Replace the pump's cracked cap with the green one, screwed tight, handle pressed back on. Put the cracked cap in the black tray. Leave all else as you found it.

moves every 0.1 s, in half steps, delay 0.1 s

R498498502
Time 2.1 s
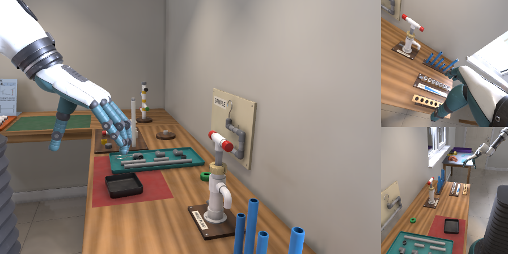C514 R457539368500600500599500511096t515488623i521606624m504606625r487607622l472604602e379443327

R498492502
R498476502e497484496
R499458504e497466496
R499444504e498452498
R498446502e498452498
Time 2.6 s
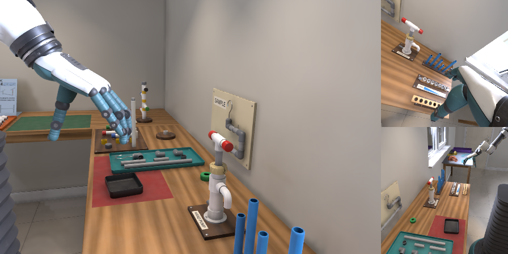C514 R457533368500600500599500511096t515488623i521606624m504606625r487607622l472604602e378439327

R498452502e499458496
R498456502e501462494
R498466502e506468489
R500480502e510482486
hold
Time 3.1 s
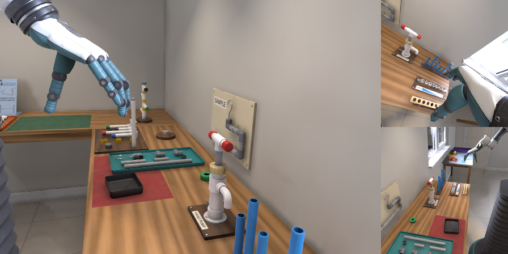C514 R456522368500600500599500511096t515488623i521606624m504606625r487607622l472604602e378426328

hold
hold
hold
hold
B501501504
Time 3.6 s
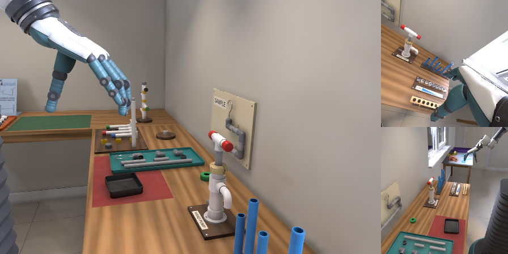C514 R457522368500600500599500511096t515488623i521606624m504606625r487607622l472604602e379426327

B504503514
B509505528
B513508541
B516511552
B519513561
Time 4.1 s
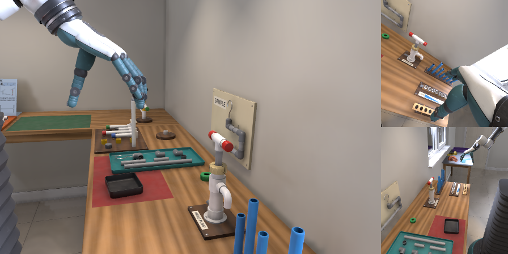C514 R463522382500600500598500520096t515488623i521606624m504606625r487607622l472604602e388425333

B522515569
B523516574
B523517577
B523517578
B523517578
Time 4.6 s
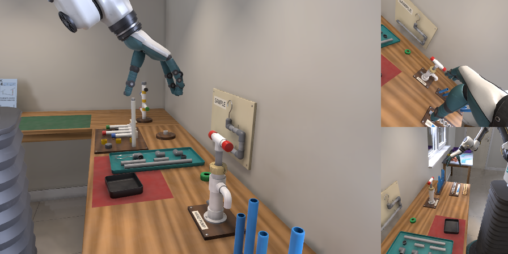C514 R478522426500600500589500545096t515488623i521606624m504606625r487607622l472604602e416425358

B522515573
B520514566
B517511556
B514509546
B511507535
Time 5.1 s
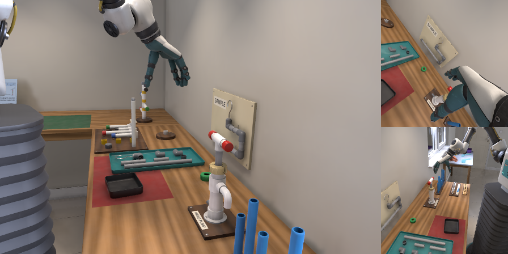C514 R480522469500600500576500565096t515488623i521606624m504606625r487607622l472604602e437425389

B507504520
B503502508
hold
hold
hold
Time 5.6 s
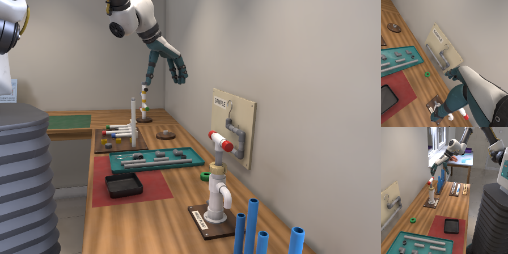C514 R479522478500600500572500569096t515488623i521606624m504606625r487607622l472604602e441426398

hold
hold
hold
R500496502
R504492499502500498500
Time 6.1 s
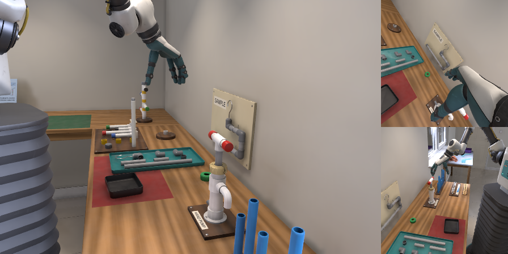C514 R479522478500600500572500569096t515488623i521606624m504606625r487607622l472604602e441425398

R510486497503500495500
R516482496503502493500
R523478494505502491500
R529472492504502489500
R535468489506504489500
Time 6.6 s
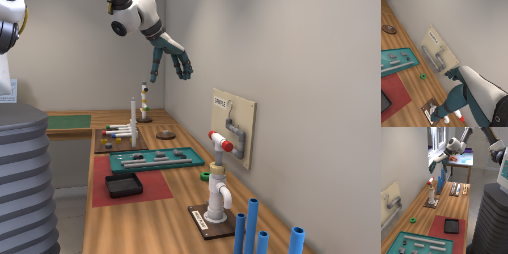C514 R484519477505600503573494569096t515488623i521606624m504606625r487607622l472604602e442427394

R538466486506504487500
R544462481508504487500
R549460474508506485500
R550460470508508485500
R553460466507510483500
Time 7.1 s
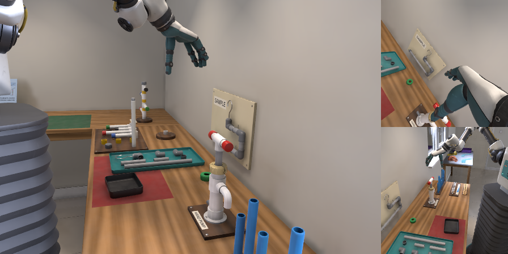C514 R496510471517598509574481564096t515488623i521606624m504606625r487607622l472604602e445435381

R557460461506512483500
R556464457506512485500
R556468453506512485500
R555474447506514487500
R554482443504516489500
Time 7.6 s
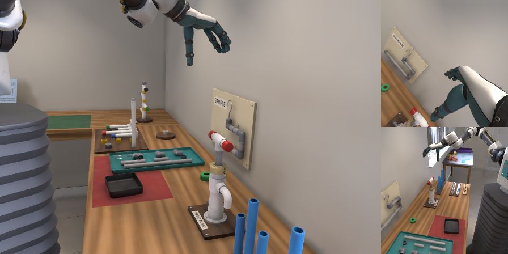C514 R512501460532594513577467555096t515488623i521606624m504606625r487607622l472604602e448450366

R552488442503516491500
R546498444501516494500
R543506447501516496500
R539514450500516498500
R533524452498516502500
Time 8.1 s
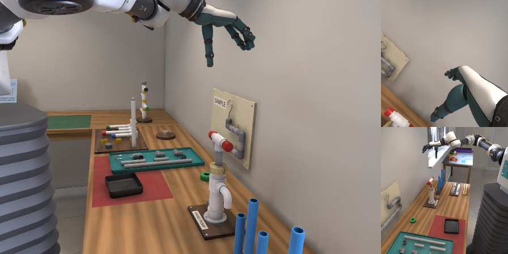C514 R525500444539592510582461542096t515488623i521606624m504606625r487607622l472604602e451474356

R528532459499514504500
R523538468499512506500
R517542477498508510500e506598525
R512546486496506513500e506592529
R505550495496506513500e506592538
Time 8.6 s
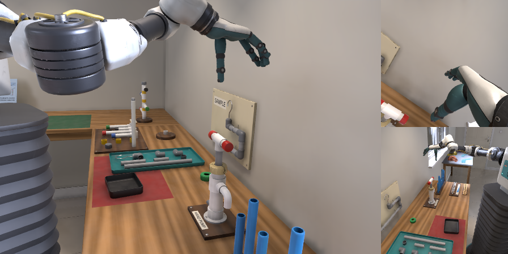C514 R531510434533594505588467534096t515488623i521606624m504606625r487607622l472604602e453501359

R500552502496504515500e505582544
R498550510496500515500e503576548
R493550517496498517500
R489546522496496517500
R486540526496494515500
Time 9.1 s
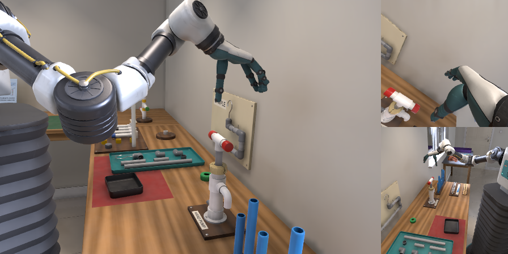C514 R531525436520598503592481534096t515488623i521606624m504606625r487607622l472604602e455523371

R484538529498494514500
R482534531498494512500
R480528531498492512500
R480524531498492512500
R482520529498492510500
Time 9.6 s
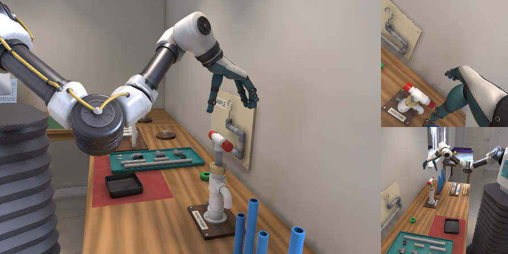C514 R526535443507600501591493540096t515488623i521606624m504606625r487607622l472604602e455535385

R484516525497492509500
R485510521499494506500
R488506516499496504500
R492502511498496502500
R493500507500498502500
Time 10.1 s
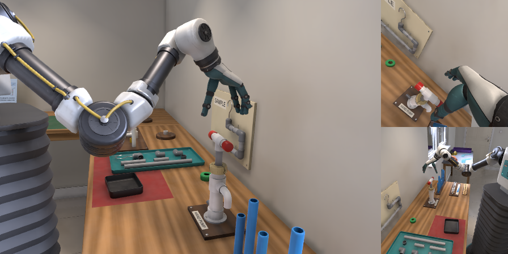C514 R523539448501600500589500545096t515488623i521606624m504606625r487607622l472604602e454539394

hold
hold
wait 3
R496494503
R494492503
hold
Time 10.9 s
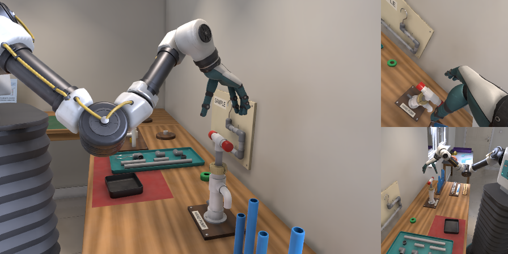C514 R523539449500600500589500546096t515488623i521606624m504606625r487607622l472604602e454540395

hold
hold
R496512501t500510501i500490501m500489500r500489500l500492504
R496530499t500512501i500488501m500488500r500488500l500491505
R496548499t500513501i500487500m500488500r500489500
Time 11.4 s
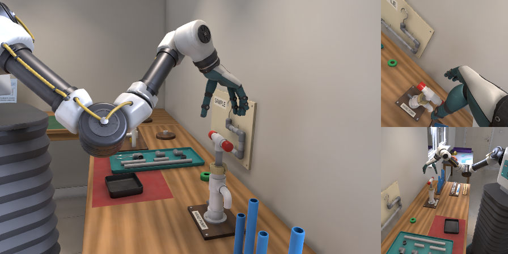C514 R522541449500600500589500546090t515494624i521599626m504600625r488600622l472600605e454540395

R498554498500502500500t500512500i500489500m500488500r500488500l501493503
R498550498t500512500i500488500m500488500r500488500l501491503
R496534499t500510500i500495500m500490500r500490500l500490502
R496514501t500504500i500495500m500495500
Rt500504500m500499500l500496500
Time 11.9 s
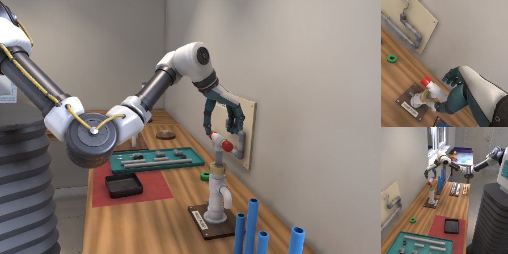C514 R522553448500600500589500545056t515512625i521583625m504582625r488582622l472585610e449545391

R498496502t501523496i500486498m500494498
Rt500508499i500495499m500497499
Rt500494500i500503500m500501500
Rm500503501
hold
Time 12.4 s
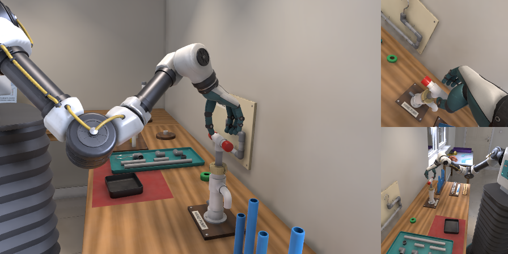C514 R522553448500600500589500545045t515518624i521578625m504580625r488581622l473583610e448545391

R498498500t500504500i500495500m500496500r500495500l500496500
R498512500i500495500
R498524500i500495500m500495500r500495500l500497500
R500530500500500498500t500504500i500496500m500496500r500495500l500497500
R500528500i500496500m500496500r500495500l500496500
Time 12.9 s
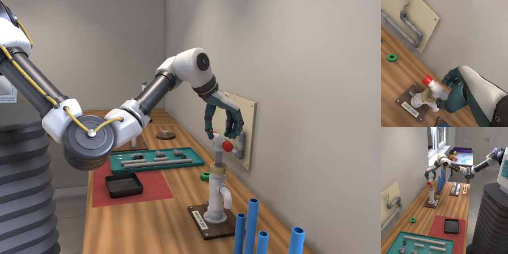C514 R522557448500600500589500545040t515520624i521574625m504575625r488576622l472579610e447546391

R498516500t500503500i500496500m500496500r500494500
Rt500503500i500496500m500496500r500494500l500496500
Rt500503500i500496500m500496500r500494500l500496500
Rt500503500i500496500m500496500r500494500l500496500
Rt500503500i500496500m500496500r500494500l500496500
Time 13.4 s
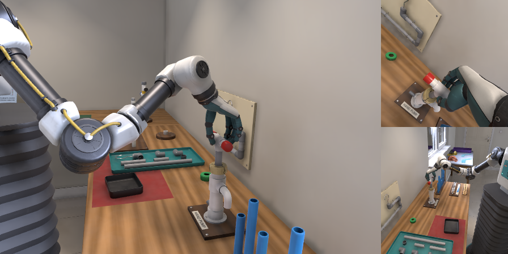C514 R523560448501600500589500545029t515524624i521568625m504569625r488566622l472572610e446547390

Rt499503500i500501500m500496500r500494500l500495500
Rt499504500m500496500r500494500l500495500
Rt500499500m500496500r500499500l500494500
Rm500496500l500494500
Rt500511497i500495499m500498499r500501499l500498500
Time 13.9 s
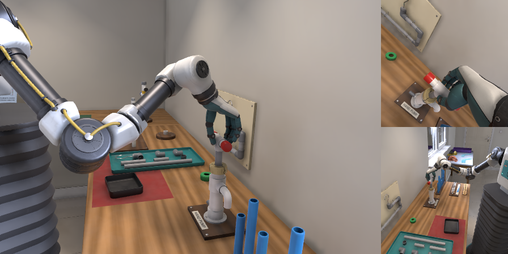C514 R523560448501600500589499545025t515526624i521568625m504564625r487561622l472564610e446547390

Rt503534487i499483495m500492496r500500499
Rt507550472i499473489m501486493r500497498
R498494500t508551467i499469486m501483491r501491497
R498478500t507550468i500468486m501481491l500499500
R498458500
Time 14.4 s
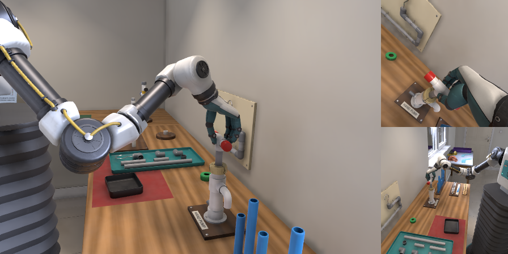C514 R523560448500600500589500545019t518532623i521567625m505564625r488560621l472563610e446547390

R496436503t504550467r501492497
R496418503
R496408501
R496408501
R498408500
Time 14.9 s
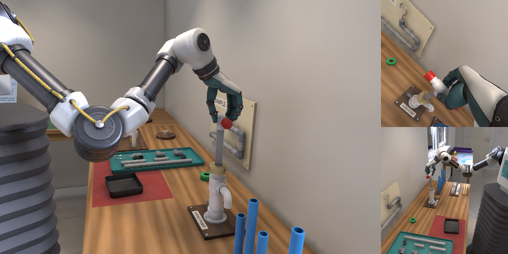C514 R522542448501600500589499545019t519531623i520567625m505563625r488559621l472562610e452542392

R498414502
R496428503
R496444503
R496452501t502550467i500467485
R496454501
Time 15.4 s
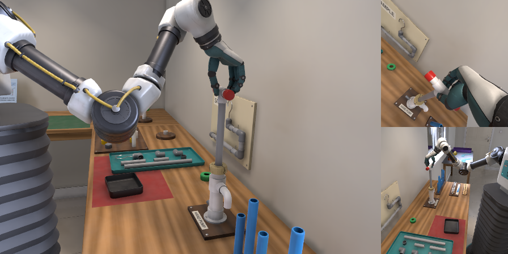C514 R522525448500600500589500545019t519531623i520567625m505563625r488559621l472562610e459534400

R496454499
R496466501
R496480501
hold
R498496500
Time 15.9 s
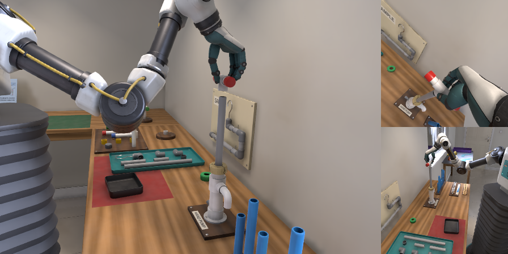C514 R522517448501600500589500545019t518531623i520567625m505563625r488559621l472562610e462530405

hold
R494496501t501550467
R488506500
R483516496
R483526494
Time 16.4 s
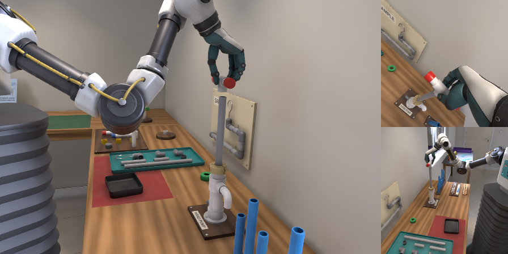C514 R522518448500600500589500545019t517531623i520567625m505563625r488560621l472562610e462531404

R487536496502500500500
R492548499
R496560501
R498572502
R498584502
